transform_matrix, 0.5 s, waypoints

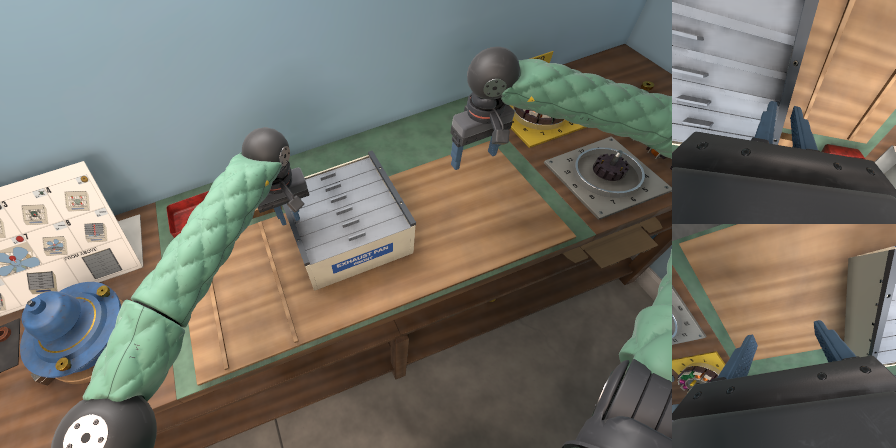R 530 -566 211, 0 -1 -100, 49 87 -1, 80. L 791 -225 154, 0 0 -100, 49 87 0, 21. Base. Camera 289 65 879, 45 -38 -81, -75 -65 -11
right matrix: -0.873 0.488 0.000 0.530 0.488 0.873 -0.008 -0.566 -0.004 -0.007 -1.000 0.211; gripper: 0.080
left matrix: -0.871 0.491 0.003 0.791 0.491 0.871 -0.005 -0.225 -0.005 -0.003 -1.000 0.154; gripper: 0.021
base: 0.000 0.000 0.000

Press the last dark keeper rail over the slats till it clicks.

right matrix: -0.873 0.487 0.000 0.530 0.487 0.873 -0.008 -0.566 -0.004 -0.007 -1.000 0.211
left matrix: -0.871 0.492 0.002 0.798 0.492 0.871 -0.004 -0.185 -0.004 -0.003 -1.000 0.195
